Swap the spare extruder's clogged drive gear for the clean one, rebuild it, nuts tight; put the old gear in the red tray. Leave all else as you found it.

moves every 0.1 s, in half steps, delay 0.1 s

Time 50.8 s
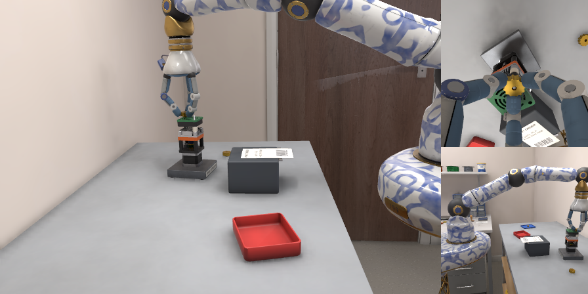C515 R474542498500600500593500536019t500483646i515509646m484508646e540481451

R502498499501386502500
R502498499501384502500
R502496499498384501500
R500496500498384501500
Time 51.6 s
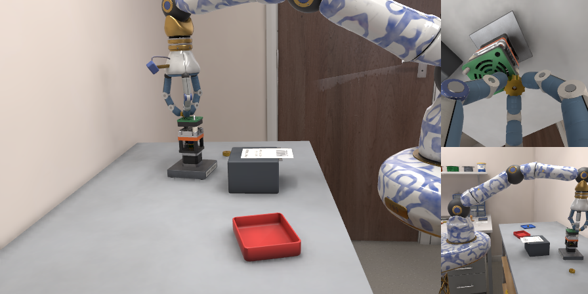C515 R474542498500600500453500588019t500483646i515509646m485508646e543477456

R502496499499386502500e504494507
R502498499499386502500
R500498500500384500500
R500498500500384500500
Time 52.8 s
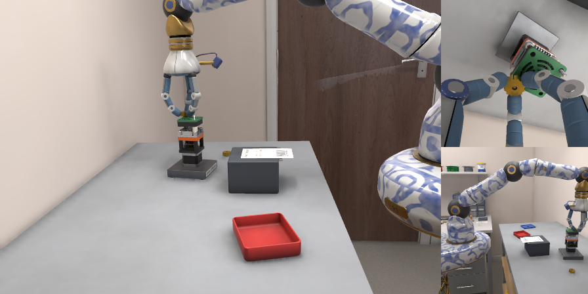C515 R474542498500600500491500400019t500483646i515509646m485509646e547475465

R502498499501384502500
R502498499500386500500
R502496501498396501500
R502498501498408501500
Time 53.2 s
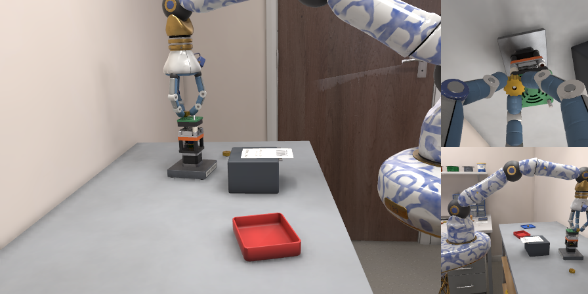C515 R474542498500600500568500427019t500483646i515509646m485509646e549475468

R502500499498430501500e516506541
R502498499500452500500
R503496503499476502500
R502496501501492502500
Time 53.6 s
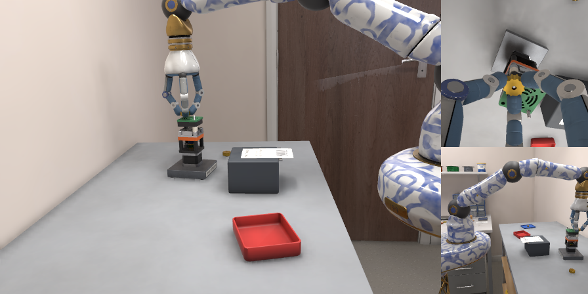C515 R474542498500600500594500465019t500482646i515508646m485508646e552477476

hold
hold
Rt500508497i490495495m511495495
R502498501500504500500t500503499i497498498m504498498
R502498501500508500500t500499500i501500500m499500500
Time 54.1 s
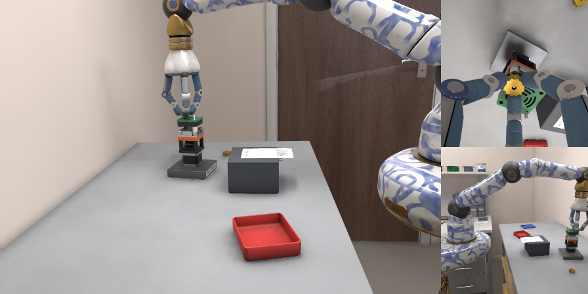C515 R474542498500600500594500467019t500482646i515508646m485508646e552476477

R501498502500514500500i501501500m499501500
R501498502499534498500t500499500i502501500m499501500e499506502
R500500500499556498500t500498500i502501500m499501500
R502500499499578498500t500496499i504502500m497502499
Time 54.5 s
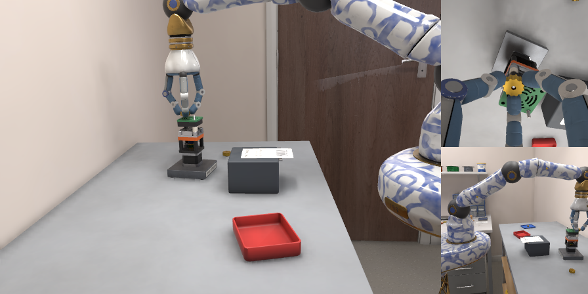C515 R474541498500600500586500449024t500480647i517509646m482510647e552477477

R501498498502596499500t500497499i503502500
R499500498502608499500t500499500
R498500499499614498500t500499500m498501500
R500500500499618498500i501501500
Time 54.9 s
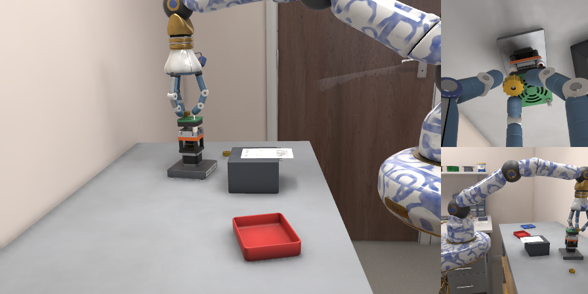C515 R474542498500600500531500405030t500477646i520511646m480512646e551476474

R500500500501620498500t500499500
R500498500502620499500
R499500498500618500500
R502500499499618498500
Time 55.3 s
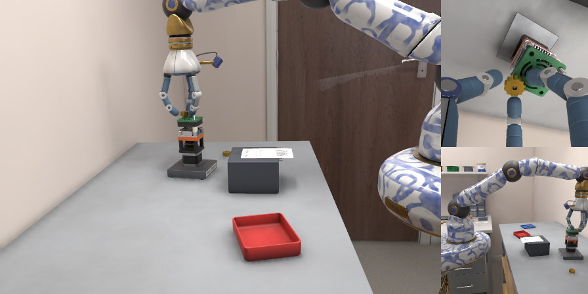C515 R474541498500600500446500416032t500476646i521512646m479512646e550474471

R500500500499618498500
R498500499501620498500
R499498498501620498500
R500500500502620499500
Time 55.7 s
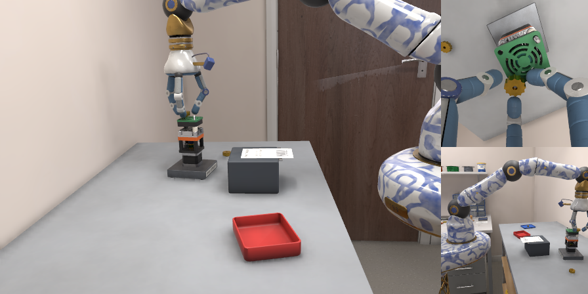C515 R474541498500600500401500488032t500476646i521512646m479512646e548475467

R500500500500618500500
R500500500500618500500
R500500500499618498500
R500500500501618498500
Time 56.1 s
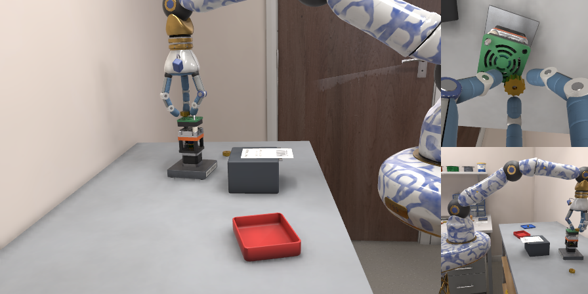C515 R474542498500600500427500568032t500476646i521512646m479512646e547475464

R500500500501620498500
R500500500502620499500
R500498500502618499500
R499498498500618500500
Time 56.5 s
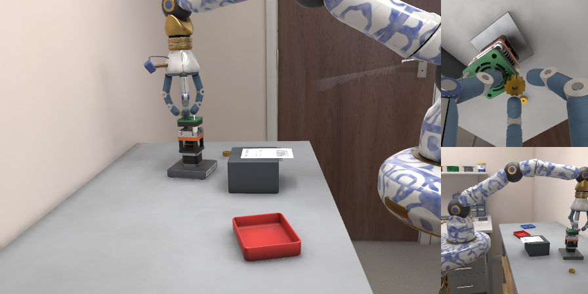C515 R474542498500600500507500600032t500476646i521512646m479512646e546476461

R499500498500618500500
R500500500502620499500
R500500500502620499500
R500500500502620499500
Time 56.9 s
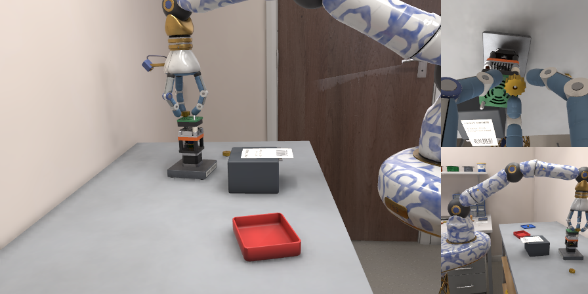C515 R474541498500600500581500558032t500476646i521512646m479512646e544476458

R500500500499616498500
R500500500499608498500
R500500500502594499500
R501498498502572499500
